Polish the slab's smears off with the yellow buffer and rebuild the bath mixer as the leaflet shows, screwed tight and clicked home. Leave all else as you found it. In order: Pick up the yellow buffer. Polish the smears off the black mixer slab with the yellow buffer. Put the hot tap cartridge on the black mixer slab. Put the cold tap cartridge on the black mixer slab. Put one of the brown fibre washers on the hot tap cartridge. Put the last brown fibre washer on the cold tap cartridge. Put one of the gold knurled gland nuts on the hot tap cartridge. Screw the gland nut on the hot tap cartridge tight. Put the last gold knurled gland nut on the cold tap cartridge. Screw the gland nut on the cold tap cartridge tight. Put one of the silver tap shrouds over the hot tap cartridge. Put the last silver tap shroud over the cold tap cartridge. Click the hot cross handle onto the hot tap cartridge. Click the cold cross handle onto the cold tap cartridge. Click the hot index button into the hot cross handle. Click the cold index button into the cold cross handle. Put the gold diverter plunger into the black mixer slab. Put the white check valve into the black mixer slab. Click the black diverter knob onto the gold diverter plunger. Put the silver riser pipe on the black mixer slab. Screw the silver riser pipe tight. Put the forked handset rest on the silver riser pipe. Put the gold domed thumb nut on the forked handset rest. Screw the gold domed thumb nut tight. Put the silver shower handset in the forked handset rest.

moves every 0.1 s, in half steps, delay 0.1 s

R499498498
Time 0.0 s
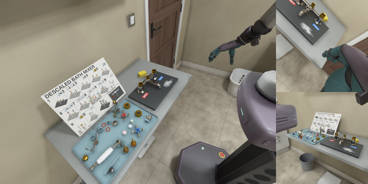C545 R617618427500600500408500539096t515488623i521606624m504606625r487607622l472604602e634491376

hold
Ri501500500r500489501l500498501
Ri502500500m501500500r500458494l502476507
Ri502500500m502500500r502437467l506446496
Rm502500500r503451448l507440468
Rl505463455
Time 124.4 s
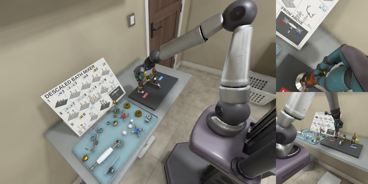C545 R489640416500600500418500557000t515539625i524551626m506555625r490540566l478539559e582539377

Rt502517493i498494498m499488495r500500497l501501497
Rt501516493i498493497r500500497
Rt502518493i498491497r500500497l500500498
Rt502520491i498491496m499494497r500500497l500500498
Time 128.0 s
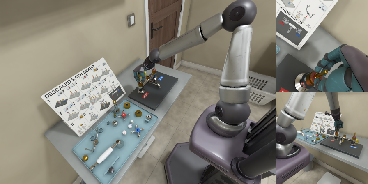C545 R489640416500600500418500557009t515534624i524558626m506558625r490540566l478540559e582540377

Rt501508497i499496498m500496498r500500499
R503500500t502518493i498491496m499491495r500500497l501500498
R504506498t503524489i498488495m499488493
R507510498t502522490m499489494r500500497l501501497
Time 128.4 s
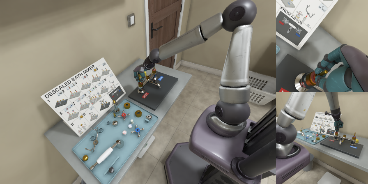C545 R489640416500600500418500557000t516540622i523553624m506555624r490540565l478540559e582540377

R507514498t502518492m500492496r500500497
R503518500t502517492i498493497m500495498r500500497l500500498
R503522500m500497499r500500497l500500498
R504528498t502516493r500500497l500500498
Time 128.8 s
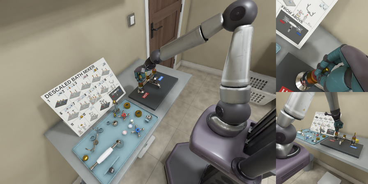C545 R489641416499600500418499557000t516545621i523550623m506547620r490540561l479540555e582539377

R507532498t501512495i498495498m500499500l500501498
R507536498t500509497i499497500m500500502r500501498l500501498e487506507
R508536499t500507498i499498500m500502502r500501498l500501498e487506507
Rt500505499i500500501m500504503e488506509
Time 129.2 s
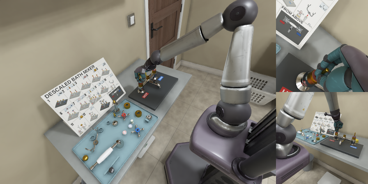C545 R489641416498600501418498557000t516543622i523549622m506546620r490540558l478541553e581539376

Rt500502499i500502501m500506503r499501499
Rt500501500i501504502m501507504
Rt500499500m501508504r500502500
Rt499499500i501505503r500501501l500499501
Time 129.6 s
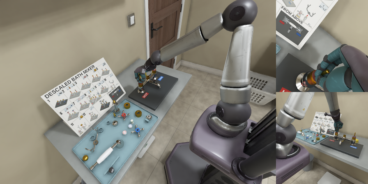C545 R489641416498600501418498557000t516540623i522548622m505545620r490542557l478542551e581539376

Rt499499500r500500502l501499502
R510534500r500499503l501499503
Rt499502500i501504503m501507504
Ri501506503m501508504r500501500l500500501
R510530500i501506502l500500499
R507522501i501504502m501507504r500500499
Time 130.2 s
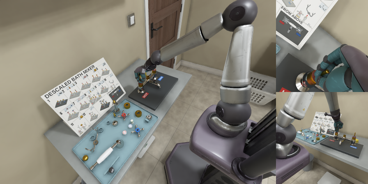C545 R489641416497600501418498557000t516540623i522547622m505545620r490542560l479540554e582539377

R504514501t499500500i501504503
R502504501t499499500i501504503r500499501l500500501
R500500500t499498500i501505502m501508504r500500502
Rt499495500i501510502m501511504r500500502l501499502
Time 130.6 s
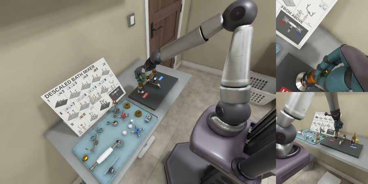C545 R490641416499600500418499557000t516540623i523548623m506547621r490541559l478540554e582539377

Rt499492501i502514502m501515504r500500502l501498503
Rt500491501i502514502m500515503r500500502l501499503
Ri501515503m500514503r500500502l500499503
Rt500497500i500512502m500511502r500500502
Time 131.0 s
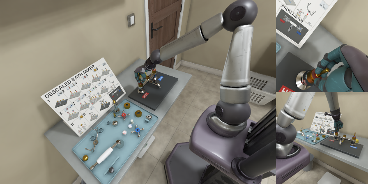C545 R490641416500600500418500557010t515532624i524557624m506558624r490541562l479539557e582539377

Ri499503500m500506501r500500502l500500502
Ri499498500m500499500
R501496498i500497500r500499502l500501501
R501490498
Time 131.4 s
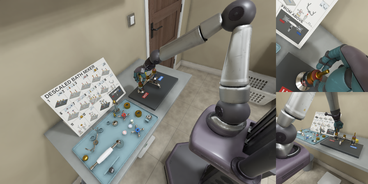C545 R489641416500600500418500557022t515529624i524566625m506567626r490541565l479538559e582539377

R503488500
R503492500
hold
hold
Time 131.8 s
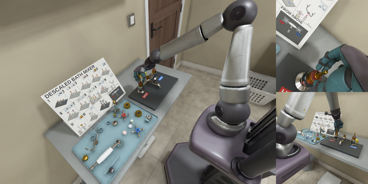C545 R489640416500600500418500557021t515529624i524564626m506565625r490540566l479539560e583539377

R486490479t500494500i500506500m500506500
R469482455t500484500i500516500m500516500e479490478
R446474426m500514500e464484465
R431474406e452484460
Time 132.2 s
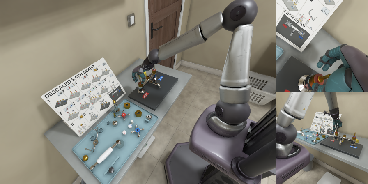C545 R486638412500600500418500557041t515519624i524575626m506575626r490540566l479539560e581538375

R423492394e435490463
R419512392e423498468
R423538397e413508475
R433554407e411516481
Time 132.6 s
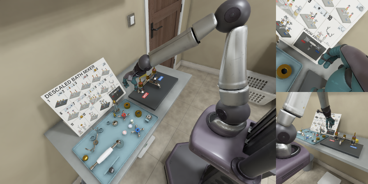C545 R473638395500600500418500557052t515513624i524580626m506580625r490540566l479539560e572536369

R453562433e425518490
R475558463e442518496
R493540487e466512499
Re484506501
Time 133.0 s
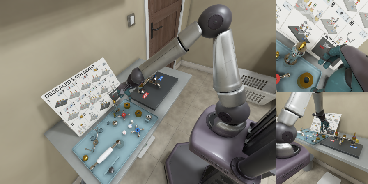C545 R465648384500600500418500557052t515513624i524580626m506580625r490540566l479539560e559539367

hold
R503500500
hold
hold
R504524501
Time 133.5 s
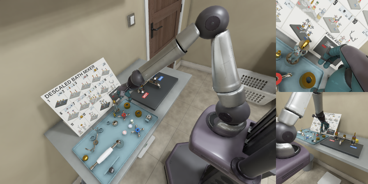C545 R465649384500600500418500557052t515513624i524580626m506580625r490540566l479539560e557540366

R503550502
R503572502500502500500
R503576500e449528506
R503562500
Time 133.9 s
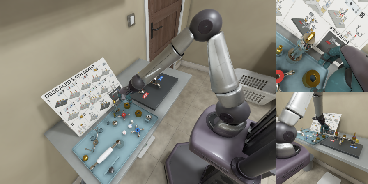C545 R465658385500600500418500557052t515513624i524580626m506580625r490540566l479539560e552542367

R503544500
R503524500
hold
hold
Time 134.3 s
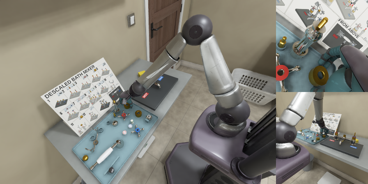C545 R465665384500600500418500557052t515513624i524580626m506580625r490540566l479539560e547545368

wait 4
R503498502
hold
hold
R503498502
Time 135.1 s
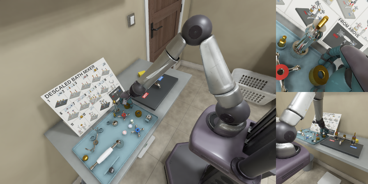C545 R465665385500600500418500557052t515513624i524580626m506580625r490540566l479539560e546546368

hold
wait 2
R501498498
R500498497t500506500i500495500m500495500
hold
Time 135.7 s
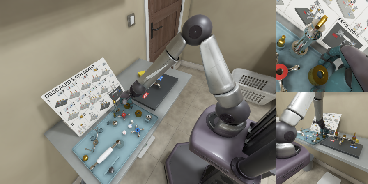C545 R465665385500600500418500557052t515513624i524580626m506580626r490540566l479539560e546546368

Rt500505500i500495500m500495500
Rt500504500i500494500m500495500
Rt500504500i500494500m500495500
Ri500494500m500495500
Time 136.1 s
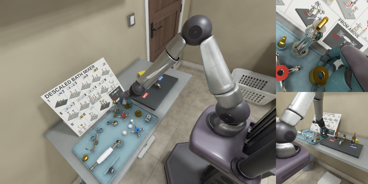C545 R465665384500600500418500557039t515520624i524573626m506573626r490540566l479539560e546546368

Rt500504499i499497499m500498499
Rt501515497i499493498m500493497r500500498l500500498
Rt502526493i498489497m500489496r500500497l501500497
Rt503529492i498487497m500488496
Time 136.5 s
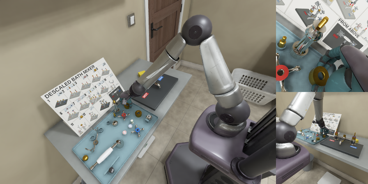C545 R465665385500600500418500557035t515521624i524570625m506571625r490540565l478539559e546546368

R504494501500498500500i498486497m500486496r500500497l501501497
R513472513500486500500r500500497
R522444524500472500500i499485496l500500498
R529424535500462500500t502528491r500500497l500500498
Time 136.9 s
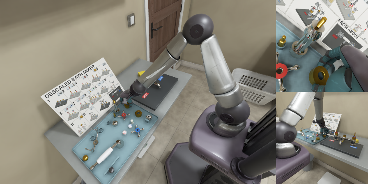C545 R466663385500600500416500554034t515521624i524570625m506571625r491540561l479540555e547545368

R529416538500458500500
R527416536500458500500i498487496r500501497l500501498
R529410538500454500500e637542614
R533400543500448500500e643566619
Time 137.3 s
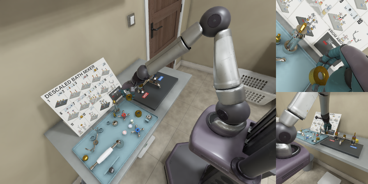C545 R470650391501600500406501533034t515522624i525570625m507571625r491541558l479541553e564543377

R539390551499442502500t503528492m499486495r499501499l500501498e639588618
R546394558499432502500e624610611
R551406565499424502500e596624602
R554428570499418502500r500501499e564630590
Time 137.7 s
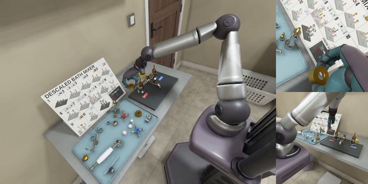C545 R476633400501600500400501499034t515522624i525570625m506571625r490542557l478542551e587555396

R554446570499416502500e529622573
R553464566500416500500e500606558
R549480561500420500500
R536506545501440498500
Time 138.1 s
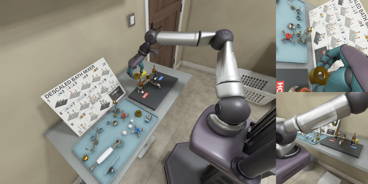C545 R485623412499600500411500453034t515522624i524570625m506571625r490542556l478542551e595575409

R524530528500464497500
R511532511
hold
hold
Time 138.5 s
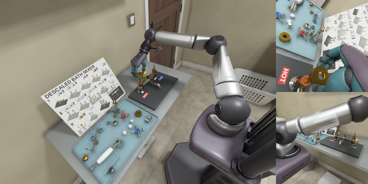C545 R489627417500600500423500436034t515522624i524570625m506571625r490542556l478542551e593584413

Rt504528492r500501500
hold
hold
hold
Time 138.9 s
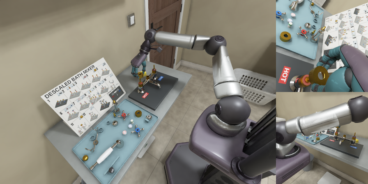C545 R489627417500600500423500436034t516522624i524570625m506571625r490543556l478542551e592584414

hold
R500500497
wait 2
R499510494504500501500
R499522494508498503500
R499528494
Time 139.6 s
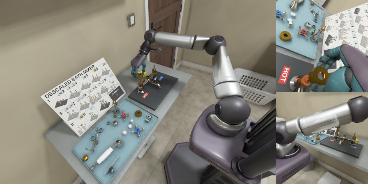C545 R489628417500600501423501436034t516522624i524570625m506571625r490543556l478542551e592584414

R500530497
R500534497502500501500
R501540498
R501542498e502524507
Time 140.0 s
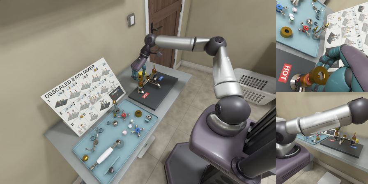C545 R489634416499600503424501435034t516522624i524570625m506571625r490543556l478542551e593586414

R501538498e502524507
R501530498
R501524498
R501520498
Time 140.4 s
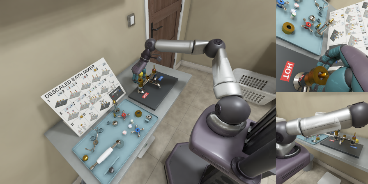C545 R489641417499600503424501435034t516522624i524570625m506571625r490543556l478542551e594589415

R500518497
R500512497
hold
R500502497
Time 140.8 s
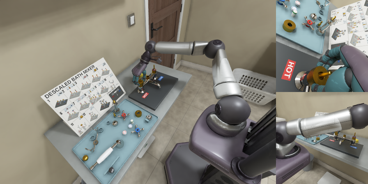C545 R489644417499600504424502435034t516521624i524569625m506570625r490543556l478542551e594591415

Rt502529491
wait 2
R501498498496550499500
R502498501493598499500e553420465
R503498500494626501500
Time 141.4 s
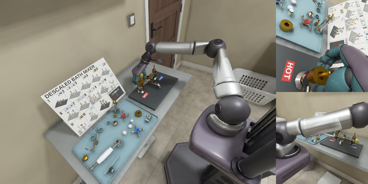C545 R489644417500600503416502446034t516521624i524569625m506570625r490543556l478542551e595590415

R502500497496626502500
R501500496499618502500
R501500496500612503500e423314364
R501502496500606503500
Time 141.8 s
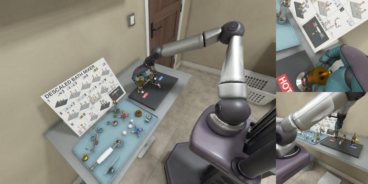C545 R489644417502600500401501515034t514522624i525569625m506571625r490543556l478542551e598565402

R502502497500604503500
R502500497500602503500e368402350
R501498498502604501500
R501498498502610501500
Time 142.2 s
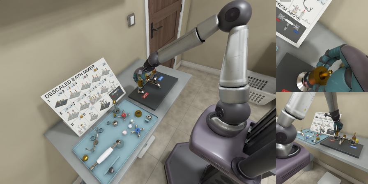C545 R489644416500600499427501569033t513522624i525570625m506572625r490543556l478542551e579540377

R501498498502626501500e406500455
R501498498502642501500t506527492i497486497
R500498497501650498500
R501498496501630498500t503516496i499492498m500492497
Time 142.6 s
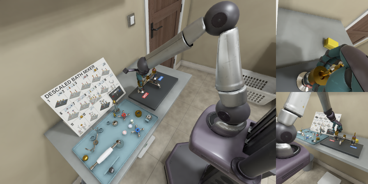C545 R489644417499600499492501600034t515522624i524570625m506571625r490543556l478542551e563537367

R499498494502584497500t499502500i501499500m500499500
Rt499498500i501502500m500502500
R501498496500514497500t499496500i500504500m500504500
Rt500493500i500507500m500506500r500499502l500499501
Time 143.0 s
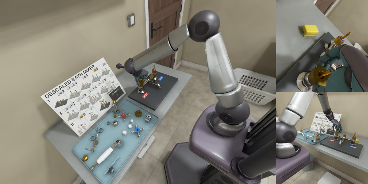C545 R488643417499600501539500592038t514521624i525573626m506574626r490543556l478542551e551542367

Rt501494500i499507499m500506499r500498503l500499504
Rt501497500i499503499m500502499r500497504l501498504
Ri499500500r500499506l500500504
R503500500500476500500t501500500m500499500r500499505l500500502
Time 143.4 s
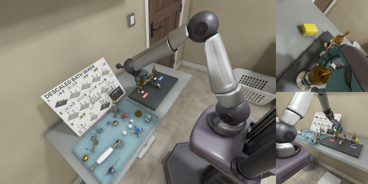C545 R488643416500600500540500592050t514515624i524579625m506579625r490540560l478540554e551543367

R502500501500430500500r500500504l500500502e551476496
R504500501500386500500l500500502
R506498499500360500500r500500502
R505498496500358500500l500500502
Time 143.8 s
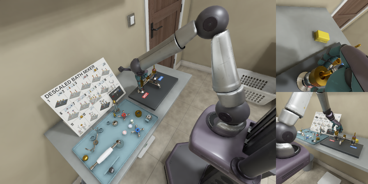C545 R488644417500600500499500600049t515515624i524578625m506579625r490540565l478540557e557540367

R504498495500370500500e590490527
R502500497500386503500l501499502
R503500500500396503500l501499501
R502498501500400503500e622572630
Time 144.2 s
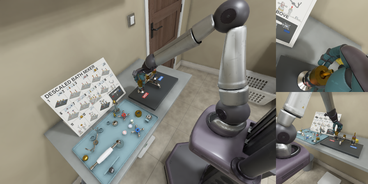C545 R489644416502600500432501573049t515515624i524578625m506579625r490540566l479539559e572537370

R502496504500400503500
R502492504500400503500
R504490505499394504500
R502490504498388503500t500501500i500499500
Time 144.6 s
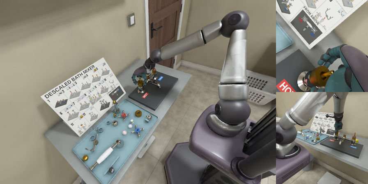C545 R489644416502600501403502523049t515515624i524578625m506579625r490540566l479539560e592552393

R502494504498378503500t500505500i500495500m500496500e522696608
R502496501499364502500i500495500
R501500498499384502500t500504500i500495500m500496500
R500500497499426502500t500504500i500495500m500496500
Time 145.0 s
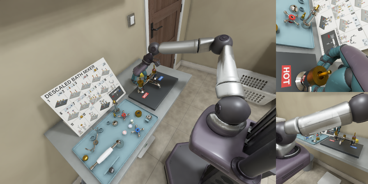C545 R489643417501600501411501454041t515519624i524574625m506575625r490540566l479539560e599583412

Ri500495500m500496501
R502498497t500499500i500499499m500496500
Rm500495500
Rt500507499i499495499m500497499
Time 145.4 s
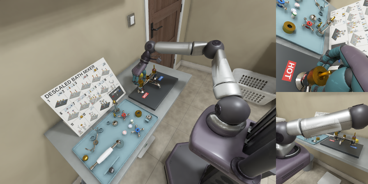C545 R489644417500600500424500435038t515519624i524572625m506572625r490540566l479539560e593591416

R501498498500512500500t501518497i499490499m500493498r500500497l500500498
R503498500500554500500t501521495i499488498m500491496e537462485
R503498500500598500500r500500497l501500497
R503498500500622500500t502521495i498488497m500490497r500500497e548366438
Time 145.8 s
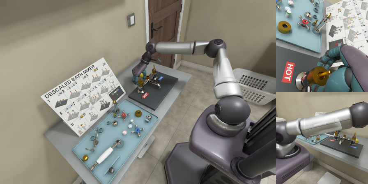C545 R489644417500600500414500449034t515521624i524570625m506571625r490540564l479539558e595589415

R501500498502626501500t502523494i498487496m499488496r500500497l501501497
R502500497502618501500t503527492i498485496m499486495r500500497
R502502497502612501500t503528492i498485496r500500497l500500498e417314359
R502502497502606501500r500500497l500500498
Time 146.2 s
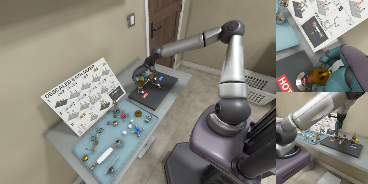C545 R489644417501600500401501517034t514521624i524569625m506571625r491540560l479540555e598564402

R502500497502604501500t504528492l500500498
R504498498502602501500
R504498498500602503500t506528492r499501499l500501499e388444383
R504498498502612501500
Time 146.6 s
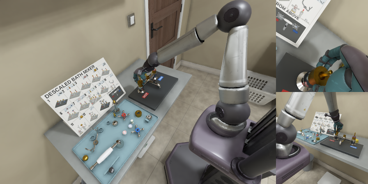C545 R489644417501600500428501570033t513522624i524569625m506571625r491540558l479540552e578540376

R501498498502628501500
R501498498503644500500i497484496r500502499l500501499e401522484
R500498497503652500500
R501498496501626498500t502515497i499492498m500493498r500501500
